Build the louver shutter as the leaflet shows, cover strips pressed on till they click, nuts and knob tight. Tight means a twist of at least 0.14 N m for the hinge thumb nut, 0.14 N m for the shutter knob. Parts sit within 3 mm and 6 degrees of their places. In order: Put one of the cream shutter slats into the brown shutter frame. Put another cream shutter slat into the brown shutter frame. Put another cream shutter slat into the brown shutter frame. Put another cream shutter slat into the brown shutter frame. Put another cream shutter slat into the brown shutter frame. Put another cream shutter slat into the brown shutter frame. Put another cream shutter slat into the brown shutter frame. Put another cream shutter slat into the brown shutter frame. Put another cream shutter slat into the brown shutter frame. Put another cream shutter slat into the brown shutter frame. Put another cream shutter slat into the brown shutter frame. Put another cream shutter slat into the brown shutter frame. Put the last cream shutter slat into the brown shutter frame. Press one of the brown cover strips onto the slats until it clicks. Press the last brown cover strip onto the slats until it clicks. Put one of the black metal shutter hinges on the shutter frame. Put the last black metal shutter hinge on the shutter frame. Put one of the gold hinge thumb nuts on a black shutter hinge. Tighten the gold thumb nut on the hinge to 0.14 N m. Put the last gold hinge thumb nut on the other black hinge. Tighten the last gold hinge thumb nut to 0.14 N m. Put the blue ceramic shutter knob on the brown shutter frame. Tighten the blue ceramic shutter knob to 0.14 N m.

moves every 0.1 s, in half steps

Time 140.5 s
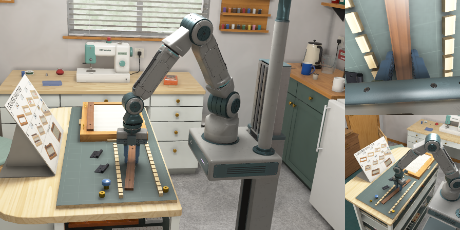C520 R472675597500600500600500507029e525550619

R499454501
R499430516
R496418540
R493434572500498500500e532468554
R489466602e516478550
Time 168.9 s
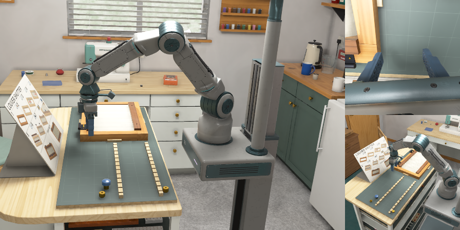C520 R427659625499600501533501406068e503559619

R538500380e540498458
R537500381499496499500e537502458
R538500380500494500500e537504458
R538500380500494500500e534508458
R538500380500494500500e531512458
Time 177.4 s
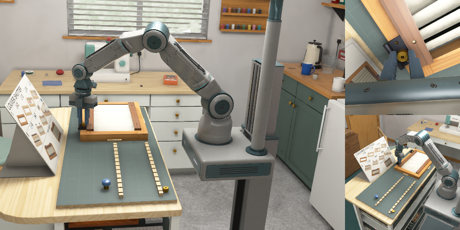C520 R412663660499600500595501467019e488563642

R501500499501620499500
R501500499500620500500
R501500499500620500500e497518462
R501500499500620500500
R501500499500620500500
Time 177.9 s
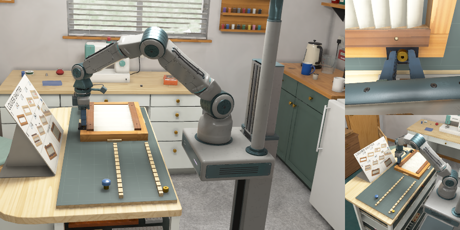C520 R413663659500600501517501401019e487567632

R501500499500620500500e494522462
R500500500500620500500
R500500500500620500500
R500500500500618500500e495528465
R500500500500618500500
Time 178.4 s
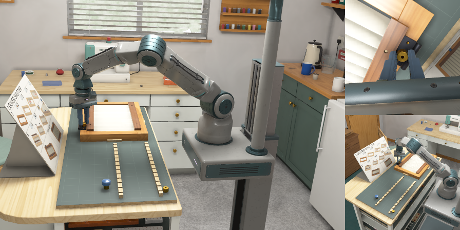C520 R413663659500600500423500437019e486573623

R500500500500620500500
R500500500500620500500e495530468
R500500500500620500500
R500500500500620500500
R500500500500620500500e493532472
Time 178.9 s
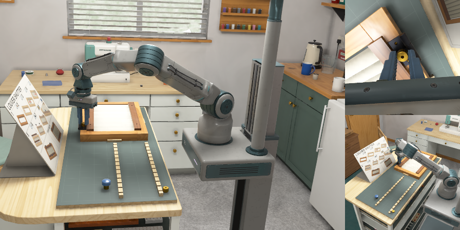C520 R413663659500600500407500537019e484580615

R500500500500620500500
R500500500503620500500
R500500500501620499500e496534477
R500500500500620500500
R500500500500618500500
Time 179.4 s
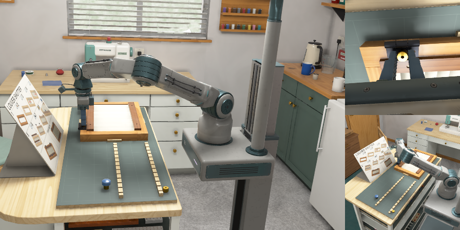C520 R413664659500600500488500599019e482589609

R500500500501616501500e495530482
R500500500500598500500
R500500500500576500500
R500500500500542500500
hold
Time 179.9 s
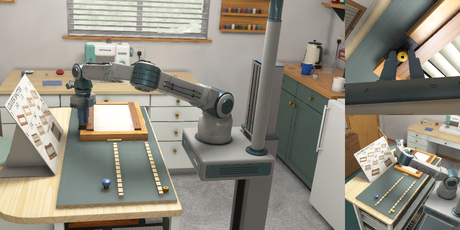C520 R413664659500600500551500586019e482594607

R500500500500502500500
hold
R500500500500496500510
R501500499500476500509e500500500
R501500499500448500500
R500500500500418500500
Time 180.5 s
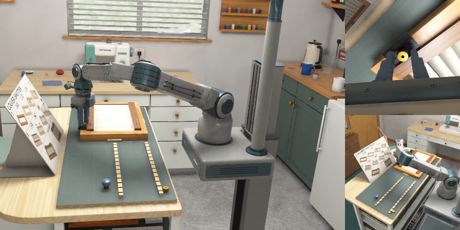C520 R413664659500600500535500594028e482593607

R499500501500396500500e503476514
R500500500500386500500
R500500500500384500500
R501498501500384500500e505470518
R501500501500384500500
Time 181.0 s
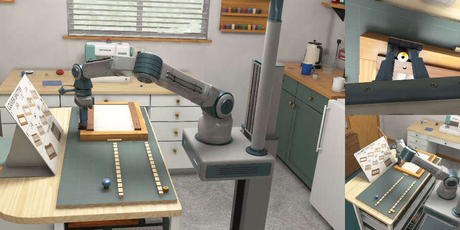C520 R413664659500600500442500582028e483586611

R500500500500384500500
R500500500500384500500e505472524
R500498500500384500500
R501500499500384500500
R500498500500384500500e505472527
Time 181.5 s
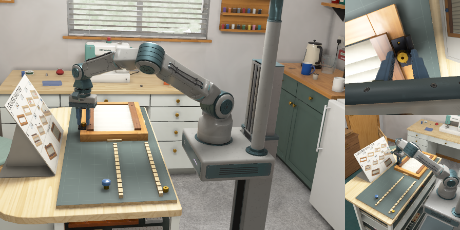C520 R413664659500600500400500492028e485578617

R501500501500384500500
R500500500500384500500
R500500500500384500500e504474531
R500498500500384500500
R500500500500384500500
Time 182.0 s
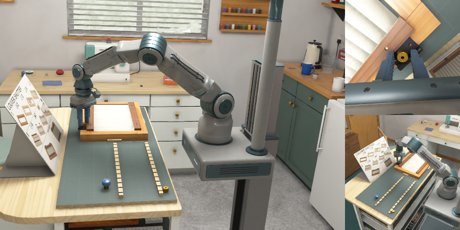C520 R413664659500600500455500411028e486571625

R501498501500384500500e503480532
R501500501500384500500
R499500499500384500500
R500500500500384500500
R500498503500384500500
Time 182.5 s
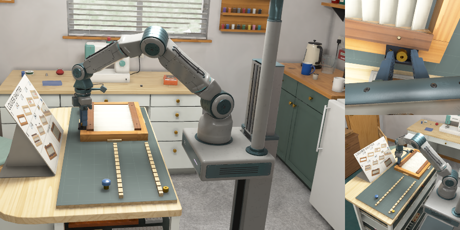C520 R413663659500600500554500416028e487566634

R500500500500388500500e502488530
R500500500500406500500
R500500500500428500500
R500498500500460500500
hold
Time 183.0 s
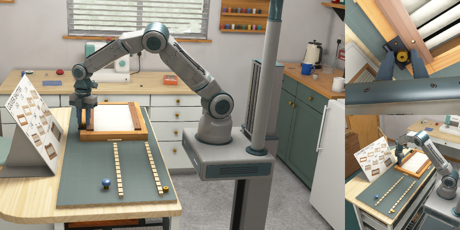C520 R413663660500600500596500473028e488563641

R501500499500498500500
R500500500
hold
R500500500500504500488
R500502500500526500500
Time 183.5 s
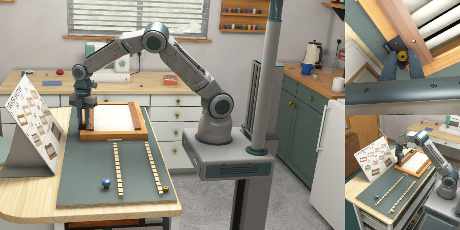C520 R412663659499600500596501472019e488563641

R501500501500552500500
R501500501501582499500
R501500501501604499500e496516463
R501500501500614500500
R501500501500616500500
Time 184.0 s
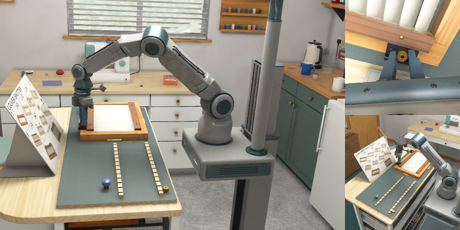C520 R412663659500600500545500411019e487566634

R501500499500616500500e496520463
R501500499500616500500
R501500499500616500500
R501500499500616500500e493524463
R501500499500616500500
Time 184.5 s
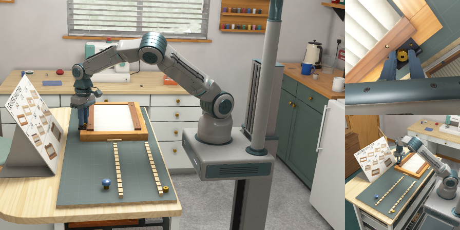C520 R413663659500600500447500415019e486571625

R501500499500616500500
R501500499499614499500e493530469
R500500500499614499500
R500502500501616499500
R500502500501616501500
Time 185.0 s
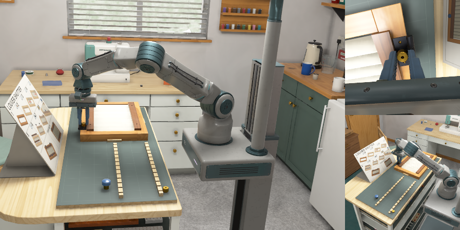C520 R413663659500600500400500491019e485578617

R501502501500616500500e495532470
R501502501500616500500
R501502501501616499500
R501502501501616499500e492534476
R503502500500616500500
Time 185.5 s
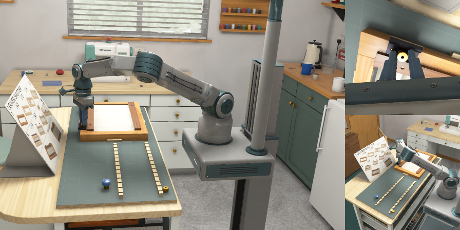C520 R413663659500600500450500586019e483586611

R503502500500616500500
R503502500500616500500e495534482
R503502500500614497500
R503502500500596497500
R501502499500572500500
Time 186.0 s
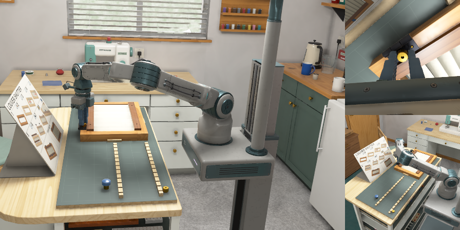C520 R413664659500600500540500592019e482593607

R501500499500540500500e497514492
hold
hold
R503500497500500500500
hold
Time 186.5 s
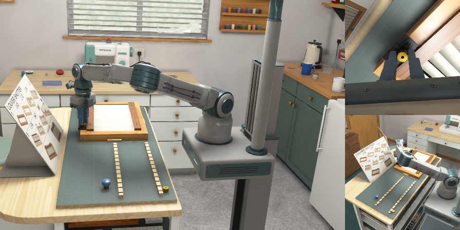C520 R413664659500600500551500586019e481595606

hold
R500500500500500500500
hold
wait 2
R501500499499474499510
R503500497499444499509
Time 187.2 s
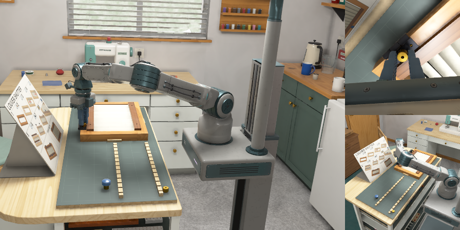C520 R413664659500600500541500591029e481594606

R503500497499416499500e503482508
R500500500500396500500
R499502501500386500500
R500500500500384500500e506470517
R501498501500386500500
